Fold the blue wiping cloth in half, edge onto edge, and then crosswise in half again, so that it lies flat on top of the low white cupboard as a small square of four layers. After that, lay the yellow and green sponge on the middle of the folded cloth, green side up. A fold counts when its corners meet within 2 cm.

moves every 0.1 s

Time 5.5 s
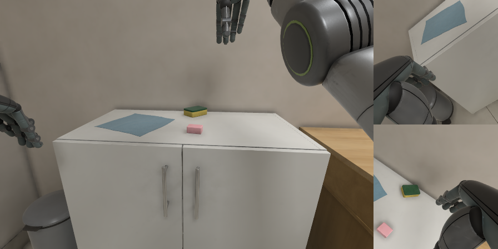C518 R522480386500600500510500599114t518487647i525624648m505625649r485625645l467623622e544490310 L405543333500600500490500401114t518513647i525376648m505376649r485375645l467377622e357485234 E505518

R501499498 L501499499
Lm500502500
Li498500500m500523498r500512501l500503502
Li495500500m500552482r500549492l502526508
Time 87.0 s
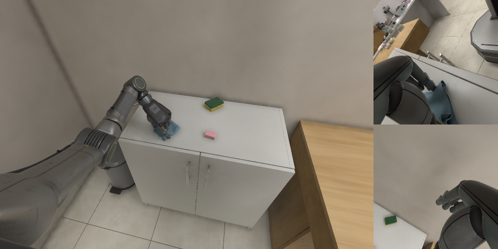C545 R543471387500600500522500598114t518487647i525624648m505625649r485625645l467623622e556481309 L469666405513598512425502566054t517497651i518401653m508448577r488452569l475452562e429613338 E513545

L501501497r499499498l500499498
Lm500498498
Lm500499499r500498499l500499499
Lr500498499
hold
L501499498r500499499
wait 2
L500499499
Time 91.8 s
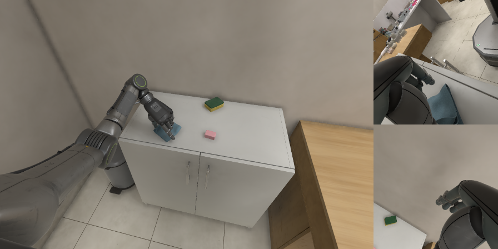C545 R544471387500600500522500598114t518487647i525624648m505625649r485625645l467623622e556481309 L471661402516598510426505567072t518505649i518383650m508448588r488452578l475454571e429614338 E513545

L497476506t499499499i499500499m499500500r500499500l500500501
L499483507502500502500t500499499i500500499r500500501l500500501
L500489507502501503500t500499499i500496498
L501493508503501504500t500496500i500498498
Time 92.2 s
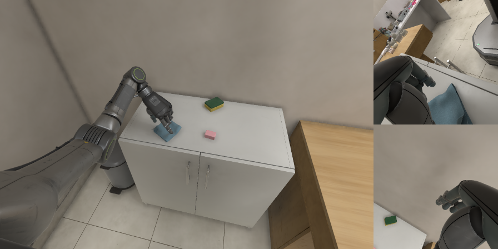C545 R544471387500600500522500598114t518487647i525624648m505625649r485625645l467623622e556481309 L470655405514598511426503567066t518502648i518389651m507448588r488452579l474454571e429610340 E513545

L501494508503501504500t500496500i500501498
L501495508504500504500i500495499
L501495508504500503500t500491500i500501500m501500498r500500498l501500498
L501495508504501503500t500498500i500502499m501500500r499500500l501500500
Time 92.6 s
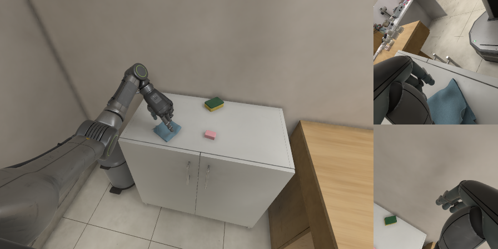C545 R544471387500600500522500598114t518487647i525624648m505625649r485625645l467623622e556481309 L470654408510598515427498568062t518497648i518384650m507448588r488452578l475454571e430608342 E513545

L501496508503501503500t500496500i500507499
L501496508503501504500t500496500r500500501l500500501
L501496508503500504500i500504499
L502495508504500504500t500496500i500507500
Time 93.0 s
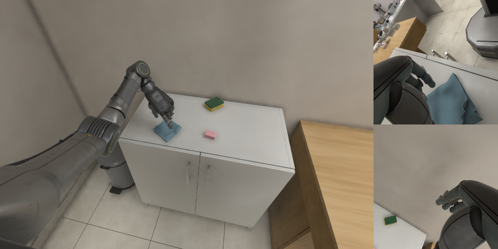C545 R544471387500600500522500598114t518487647i525624648m505625649r485625645l467623622e556481309 L470653411507598517428493569053t518491648i518393649m508448588r488452579l475454571e432606343 E513545

L501495508504500504500t499500500i500501500
L501496508503501503500t500494500i500504500m500500499r500500499l500500499
L501496506503501503500t500499500i500501500m499500500r500500499l501500500
L501497505t500498500i500504500r500500501
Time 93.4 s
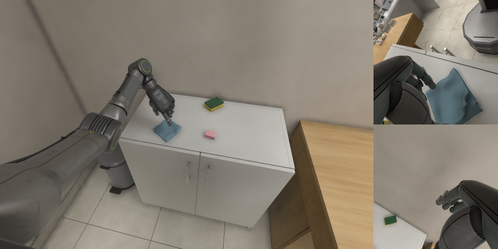C545 R544471387500600500522500598114t518487647i525624648m505625649r485625645l467623622e556481309 L470652415504598521428488569046t518487648i518398649m508448588r488452578l475454571e434603345 E513545

L501497502t500498500r500500501
Lt500492500i500507500m500500498r500500498l500500498
Lt500501500i500502500m501500500r500500499l499500500
Lt500503500
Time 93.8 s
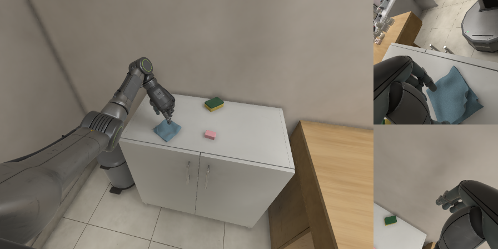C545 R543471387500600500522500598114t518487647i525624648m505625649r485625645l467623622e556481309 L470652416503598522429487569040t518483648i518403649m507448587r488452578l475454570e435603345 E513545

Lr500500501l500500501
Lm500500501
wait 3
L501498497
hold
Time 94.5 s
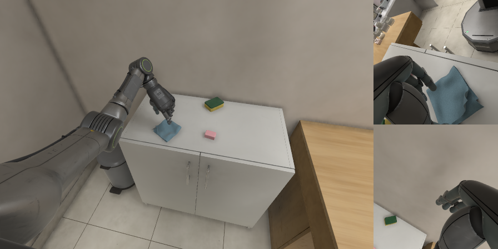C545 R543471387500600500522500598114t518487647i525624648m505625649r485625645l467623622e556481309 L470652415503598522429486569045t518487648i518402649m508448589r488452578l474454571e435603345 E513545

hold
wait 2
L501499497500500499500t500497500i500503500
L500499496501500498500t500495500i500504500m500500499l501500499
L500500495501500497500t500499500i500501500m499500500l501500500
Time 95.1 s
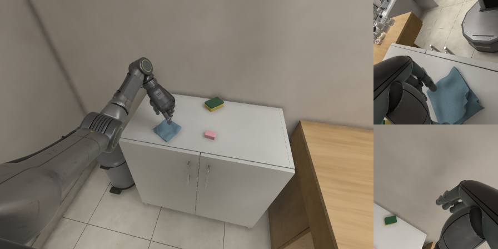C545 R544471387500600500522500598114t518487647i525624648m505625649r485625645l467623622e556481309 L471652415503598522428487569041t518485648i518404649m508448588r488452578l475454571e434604345 E513545

L499500493501500495500t500497500i500502500
L499501492501500494500t500496500i500505500
L499501492501500494500
L499501492501500494500t500496500i500505500m501500500
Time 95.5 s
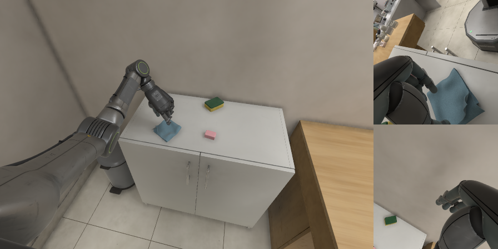C545 R543471387500600500522500598114t518487647i525624648m505625649r485625645l467623622e556481309 L470652413509597523428490569035t518481648i518408649m507448588r488452578l475454571e431607343 E513545

L500501492501500494500t500496500i500505500
L500501491501500493500t500496500i500506500
L500500492501500493500t500495500i500506500
L500501492501500493500t500496500i499506500
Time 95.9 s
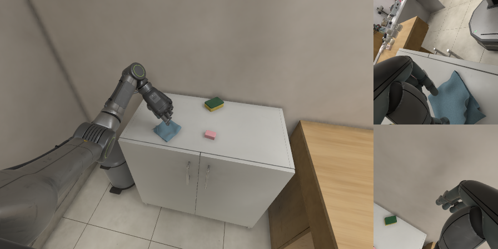C545 R544471387500600500522500598114t518487647i525624648m505625649r485625645l467623622e556481309 L470653411515596524427494568027t518476648i518415649m508448588r488452578l475454571e428610340 E513545

L499501492501500494500t500496500i499506500
L499501492501500494500t500495500i500505500
L499501492501500494500t500494500i500505500
L500501492501500493500t500495500i500505500
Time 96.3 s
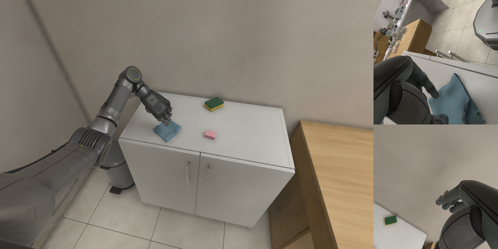C545 R544471387500600500522500598114t518487647i525624648m505625649r485625645l467623622e556481309 L470654409522594525427499568017t518470648i518421650m508448588r488452578l475454571e424613338 E513545

L500501492501500493500t500495500i500505500
L500502491501500493500t500495500i501505500
L500501492501501494500t500495500i501505500
L500501492501501494500t500495500i501505500
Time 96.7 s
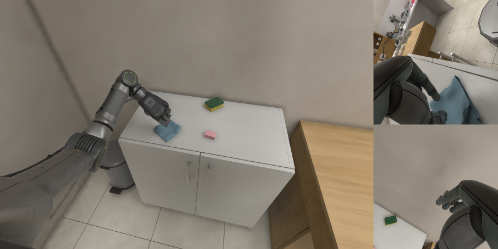C545 R544471387500600500522500598114t518487647i525624648m505625649r485625645l467623622e556481309 L471654407529592526427503569008t518464648i519428650m508448588r488452578l475454571e421616335 E513545

L500501492501500494500t500495500
L500501493501500495500t500497499i500503499
L500500494500500495500t500497500i500500499
L499500496500500497500i500499500
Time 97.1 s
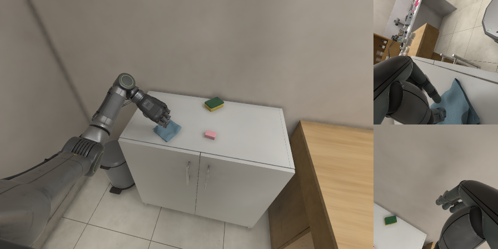C545 R544471387500600500522500598114t518487647i525624648m505625649r485625645l467623622e556481309 L471655405534590527428507569001t518459648i519432649m508448588r488452578l475454571e419618333 E513545

hold
hold
hold
hold
R501502497 L501498498
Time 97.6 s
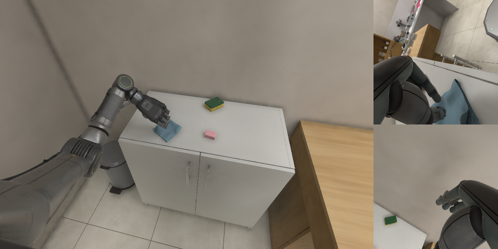C545 R544471387500600500522500598114t518487647i525624648m505625649r485625645l467623622e556481309 L470655405535590527428508569001t518458648i519431649m508448588r488452578l475454571e418619333 E513545

R501504497e499503499 Le502501503
R501509497e498507498 Le501504504
R502512497e498510497 L501498499e501508505
R501516497e498514497 Le500510506
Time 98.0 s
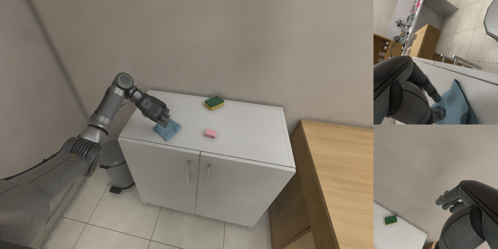C544 R548474384500600500523500597114t518487647i525624648m505625649r485625645l467623622e560483306 L475655403536590526429508570001t518458648i519431649m508448588r488452578l475454571e422620331 E513545

R502519497e499518498 Le500512507
R501523497e499521498 Le499514507
R502526497e499524499 Le499516508
R501528497e499527499 Le499517508
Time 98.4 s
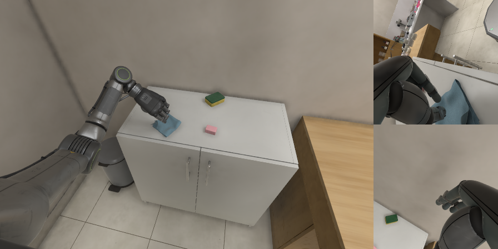C546 R545472387500600500522500598114t518487647i525624648m505625649r485625645l467623622e558482309 L472647405535590527428508569001t518458648i519431649m508448588r488452578l475454571e418617333 E513545

R501529496e499528500 Le499517509
R501529496e499528499 Le499517509
R501529496e498527498 Le499517509
R502528497e498525497 Le499516509
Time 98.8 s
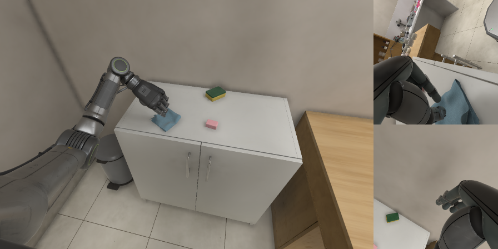C545 R544476385500600500522500598114t518487647i525624648m505625649r485625645l467623622e556485307 L471641403535590527428508569001t518458648i519431649m508448588r488452578l475454571e416617334 E513545

R502526497e498524497 Le500515509
R502524497e499522498 Le500513508
R501521497e499520499 L500499499e500511507
R501518497e499517499 Le501509506
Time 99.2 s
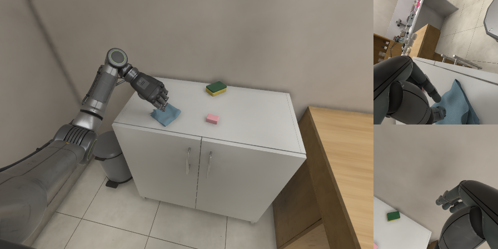C544 R546470388500600500523500597114t518487647i525624648m505625649r485625645l467623622e558480309 L473628407535590527428508569001t518458648i519431649m508448588r488452578l475454571e417609340 E513545

R501515497e499514499 Le501507505
R501511497e499510499 L501500498
hold
hold
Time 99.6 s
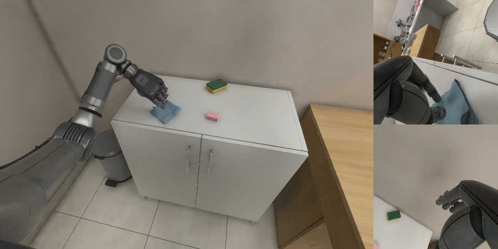C544 R546469388500600500523500597114t518487647i525624648m505625649r485625645l467623622e558478309 L472623406536590526428508569001t518458648i519431649m508448588r488452578l475454571e416606341 E513545

hold
hold
L500502500499500498500
L499507500497500496500
L498514501493500493500
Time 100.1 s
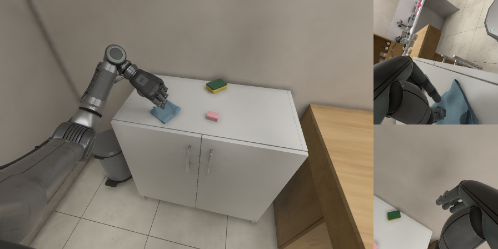C544 R546469388500600500523500597114t518487647i525624648m505625649r485625645l467623622e558479309 L473623407536589526428509569001t518458648i519431649m508448588r488452578l475454571e416606341 E513545

L497519502491500491500
L496520503491500490500
L494517504492500491500
L490511505494500493500
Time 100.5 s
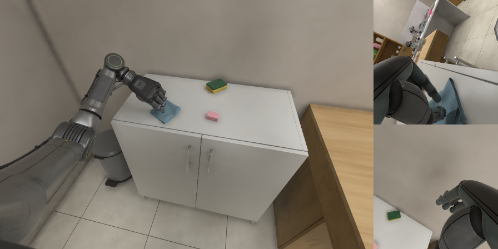C544 R545469388500600500523500597114t518487647i525624648m505625649r485625645l467623622e558479309 L472629407545588518430522568001t518458648i519431649m508448588r488452578l475454571e416606341 E513545

L486506506
L484502507
L483500508499500499500
L483499508
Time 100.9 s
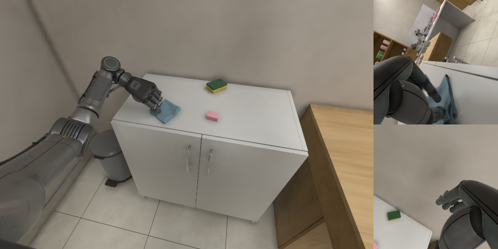C544 R546469388500600500523500597114t518487647i525624648m505625649r485625645l467623622e558479309 L468632410549586514431529567001t518458648i519431649m508448588r488452578l475454571e415603343 E513545

L483499508
L485501507499500500500
L487502505499500499500
L492503503
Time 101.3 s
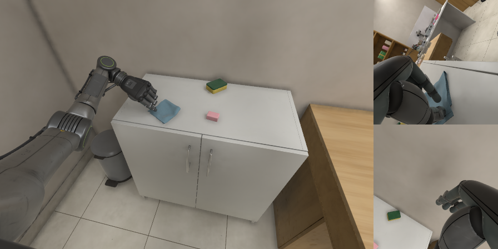C544 R546469388500600500523500597114t518487647i525624648m505625649r485625645l467623622e558479309 L462632413550586512432530567001t518458648i519431649m508448588r488452578l475454571e414598345 E513545

L496503501499500499500
hold
Lt500501500
Lt500502500
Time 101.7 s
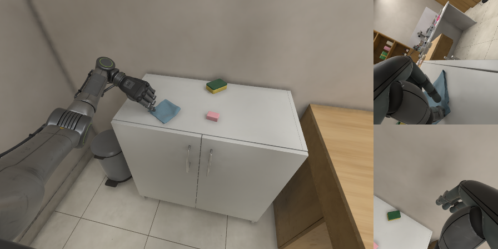C544 R546469388500600500523500597114t518487647i525624648m505625649r485625645l467623622e558479310 L461633413551585512432532566000t517456648i519431649m508448588r488452578l475454571e414597346 E513545

hold
Lt501503501
L501500498t501504501
hold
L501501498502500502500
L502501498504500505500t501505501
L503501496506499507500
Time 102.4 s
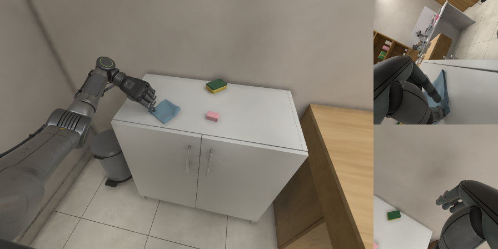C544 R546469388500600500523500597114t518487647i525624648m505625649r485625645l467623622e558479310 L461633413550586513432529567000t517456647i519431649m508448588r488452578l475454571e414598346 E513545

L505501495506499507500
L506500493505499505500t501506502
L506500493t501508502i499498500
L507500492t502507501
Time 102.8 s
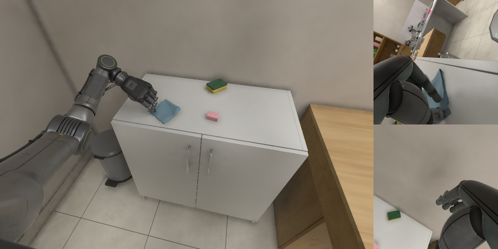C544 R546469388500600500523500597114t518487647i525624648m505625649r485625645l467623622e558479310 L462633412544588518430521568002t517460648i519430649m508448588r488452578l475454571e413602343 E513545

L507501493501500501500
L507501493501499502500t503506500i500497500
L506500494502498502500t503503500i500498500
L505500494502498503500t503504500i499496500
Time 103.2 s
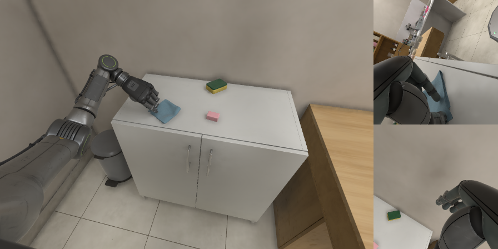C544 R546469388500600500523500597114t518487647i525624648m505625649r485625645l467623622e558479310 L463633411542588520429518568011t517467648i519427649m508448588r488452578l475454571e412604342 E513545

L505500494503498503500t504501500
L505500494t504503500i500495500
L505500495502500502500t504500500i500497500
L504500495t503503500i500495500
